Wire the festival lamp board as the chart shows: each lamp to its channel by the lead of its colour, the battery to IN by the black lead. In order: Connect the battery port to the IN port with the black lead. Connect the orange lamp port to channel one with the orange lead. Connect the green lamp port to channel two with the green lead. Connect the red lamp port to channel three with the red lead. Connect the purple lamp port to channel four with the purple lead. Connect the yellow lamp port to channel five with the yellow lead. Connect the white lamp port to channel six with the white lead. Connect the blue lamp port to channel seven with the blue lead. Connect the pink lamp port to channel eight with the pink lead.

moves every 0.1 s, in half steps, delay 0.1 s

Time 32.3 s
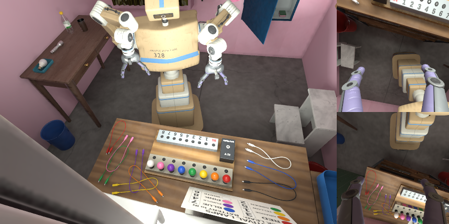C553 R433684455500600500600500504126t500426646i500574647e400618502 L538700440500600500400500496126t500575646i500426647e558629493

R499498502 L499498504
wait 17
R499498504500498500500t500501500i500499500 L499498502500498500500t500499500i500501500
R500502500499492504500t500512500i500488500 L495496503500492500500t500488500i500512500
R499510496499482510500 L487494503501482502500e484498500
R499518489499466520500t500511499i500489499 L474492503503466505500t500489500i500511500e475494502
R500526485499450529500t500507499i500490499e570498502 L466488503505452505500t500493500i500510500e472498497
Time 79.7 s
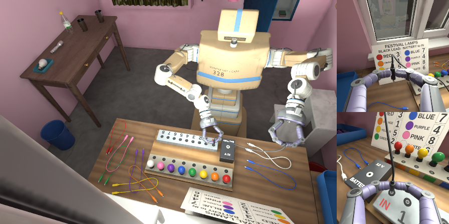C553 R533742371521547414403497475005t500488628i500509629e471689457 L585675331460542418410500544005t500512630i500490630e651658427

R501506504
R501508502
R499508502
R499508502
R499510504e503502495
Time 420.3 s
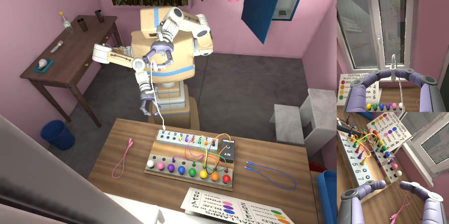C553 R455712403523539411435438455027t500477630i500521631e392656472 L472621391476507403403500525005t500511629i500490630e524642492

hold
hold
R501500498t500505500i500495500
R502502494501498498500
R500504492i500495500
R500504492t500503500i500495500
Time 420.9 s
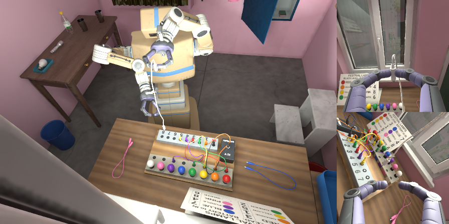C553 R455713401524540411435439455019t500482630i500518631e391658472 L472621390476507403403500525005t500511629i500490630e524642492

Ri500495500
Rt500502500i500495500
Rt500503500i500495500
R501496502t500504500i500495500
Rt500504500i500495500
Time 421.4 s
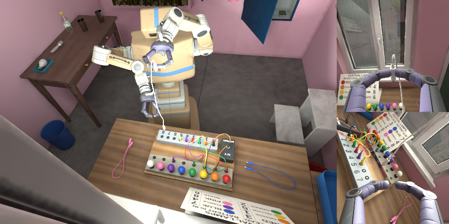C553 R455714400524540411435439455008t500486630i500511631e391658471 L472621390476507403403500525005t500511629i500490630e524642492

Rt500504500i500495500
Rt500504500i500495500
Rt500504500i500496500
Rt500504500
Rt500504500
Rt500500499i500497498
Rt500501498i500495497
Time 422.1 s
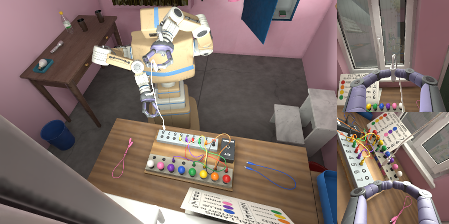C553 R455714400524540411435439455000t500491630i500505631e391658471 L472621390476507403403500525005t500511629i500490630e524642492

hold
R501498502498502501500t500498499i500501499
Rt500492500i500511500
Rt500487500i500517500
R501496504
R500494508t500493501i500510500e503494505
R499494512t500498500
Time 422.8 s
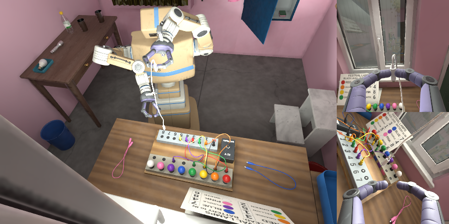C553 R455714401523539411435438456023t500479630i500519630e392658471 L472621390476507403403500525005t500511629i500490630e524642492

R499494510t500499500
hold
hold
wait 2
R505494505t500506500i500495500
R506490508502500499500
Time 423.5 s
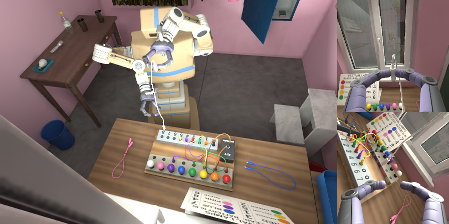C553 R455713402523539411435438456028t500477630i500522630e393657472 L472621390476507403403500525005t500511629i500490630e523643492

R507490506i500495500
Rt500503500i500495500
Ri500495500
Rt500502500i500495500
Rt500503500i500495500
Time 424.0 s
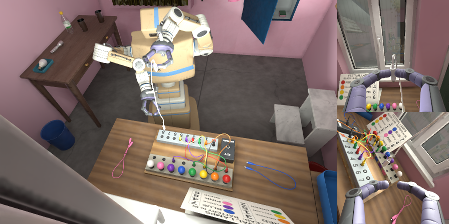C553 R455712402524540411435439455014t500484630i500515630e393656473 L472621390476507403403500525005t500511629i500490630e523643492

Rt500504500i500495500
Rt500504500i500495500
Rt500504500i500495500
Rt500504500i500495500
Rt500504500i500496500
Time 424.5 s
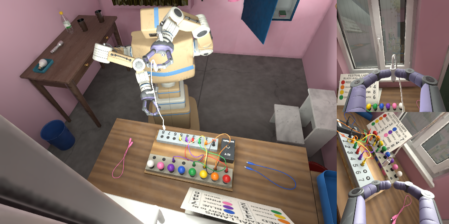C553 R455712402524540411435439455001t500489630i500507631e393656473 L472621390476507403403500525005t500511629i500490630e523643492

Rt500504500
Rt500502500i500499500
Rt500502498i500496497
Ri500495497
hold
Rt500498499i500501499
R499496504498500501500t500490501i500510500
Rt500486501i500516500
Ri500515501
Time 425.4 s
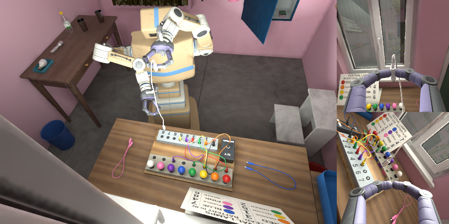C553 R455712402524539411435438455001t500489630i500507630e393656473 L472621390476507403403500525005t500511629i500490630e523643492

R500496506
R499494512
Rt500499499
hold
hold
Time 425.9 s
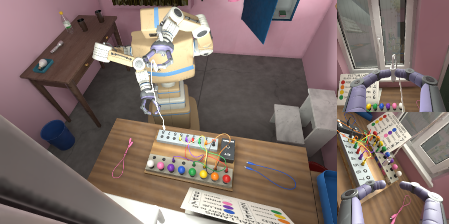C553 R455711404524539411435438456028t500477630i500522631e393655473 L472621391476507403403500525005t500511629i500490630e523643492

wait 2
R506496500504502493500
R512496495510508484500
R523498485518516470500
R533500478526524457500
R539500471530528448500
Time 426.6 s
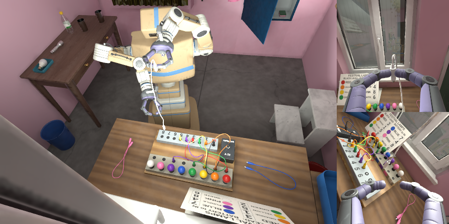C553 R457712402523543412426449456028t500477630i500522631e394656472 L472621391476507403403500525005t500511629i500490630e523643492

R541502470533528445500
R535506470527524453500
R529508470520518464500
R522510471512512478500
R515512473505504489500
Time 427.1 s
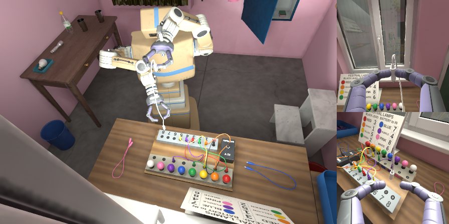C553 R466714394524554419405494468028t500477630i500522631e400663467 L472621390476507403403500524005t500511629i500490630e523643492

R509510482
R505506489
hold
hold
R499498502
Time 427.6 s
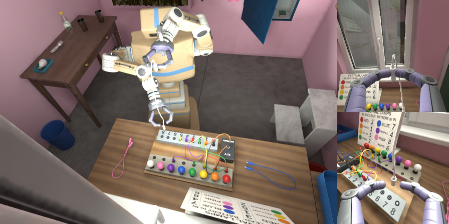C553 R469716389525555420405500470028t500477630i500522631e402667465 L472621390476507403403500525005t500511629i500490630e523642492

R499498502
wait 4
R499496504
hold
hold
hold
R503502497500502500500t500506501i500495500
R505506489
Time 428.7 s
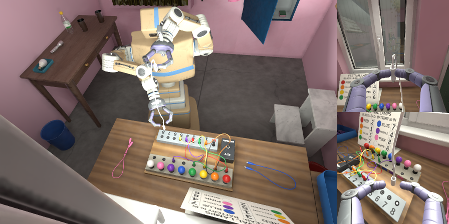C553 R469716389525555420405500470028t500477630i500522631e402667465 L472621390476507403403500525005t500511629i500490630e523642492

R504510485500502500500t500505500i500495500
R504508486t500503500i500495500
R502504494i500495500
Rt500502500i500495500
Rt500503500i500495500
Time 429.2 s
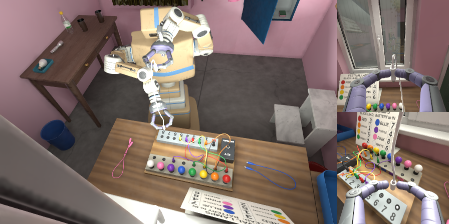C553 R469719385524555420404500471012t500484630i500513631e404669464 L472621390476507403403500525005t500511629i500490630e523642492

Rt500504500i500495500
Rt500504500i500494500
Rt500506496i500489493
Rt500512490i500479484
Rt500518486i500473476
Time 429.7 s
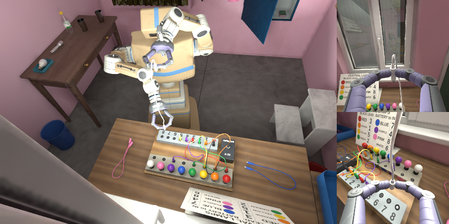C553 R469719385524555420404500471006t500487631i500510631e404669464 L472621390476507403403500525005t500511629i500490630e523642492

Ri500474479
Rt500518488i500473479
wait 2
R494498490498504499500 L510510494500498500500
R486498476498506499500 L521524483500496500500
R473504453498510501500 L539546461499492502500
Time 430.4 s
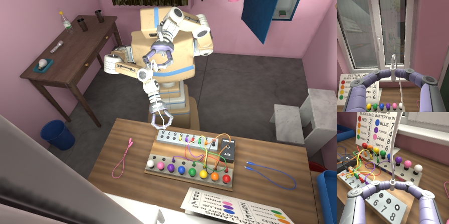C553 R469719384523554419404500472005t500488629i500510630e404669464 L473622390476507403403500524005t500511629i500490630e525643490

R461508436496514501500 L554566444498490501500
R453522421494518500500 L566582433498488501500
R446532415492518500500 L573590428498486501500
R450546424492514500500 L573590426499484502500
R460552442492510500500 L569588429499484502500
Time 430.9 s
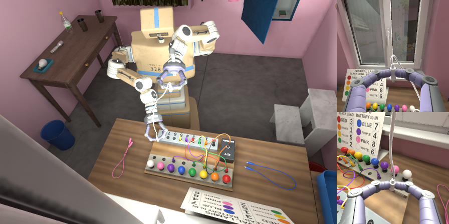C553 R458725365512551415401498485005t500488629i500510630e408679460 L488642373486506401401499514005t500511629i500490630e537650480

R471552461494508500500 L571592428498484501500
R485546479 L571592428498486501500
R493530494 L568582433498486501500
R498518501 L559572441498488499500t500491494i500515490
L545554456498490499500t500492495i500514491
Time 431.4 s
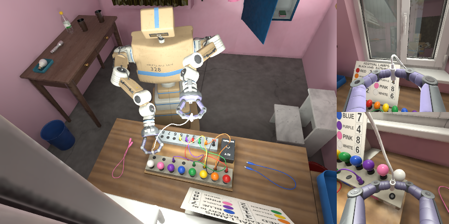C553 R452736357508549413401498489005t500488629i500510630e409687458 L506664354499505400400498501005t500511629i500490630e541663469

R499500504 L530534473t500490494i500516489
L513516491
Lt500493496i500512492
L499498504500498500500
hold
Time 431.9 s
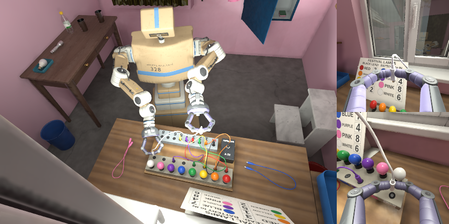C553 R452737357508549413401498489005t500488629i500510630e409687458 L512671348503504400400498497005t500511629i500490630e540667467

hold
R499498504
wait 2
L498496506
R497498505 L497496505
hold
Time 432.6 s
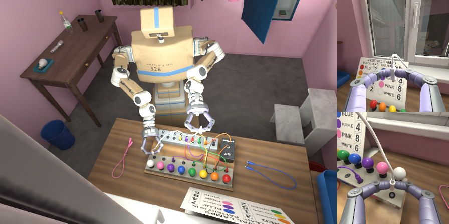C553 R452737358508549413401498489005t500488629i500510630e409687458 L511671348504504400400498496005t500511629i500490630e540667467

hold
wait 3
R499500504498500499500
R499506504496500499500
R497510503496500499500
R497510505496500499500
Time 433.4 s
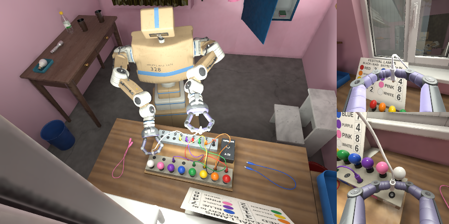C553 R452738358508547412401498489005t500488629i500510630e408688458 L511671348504504400400498496005t500511629i500490630e540667467

R498510506496500499500
R499510504494500500500
R499510504
R499508504496500499500
R499508504
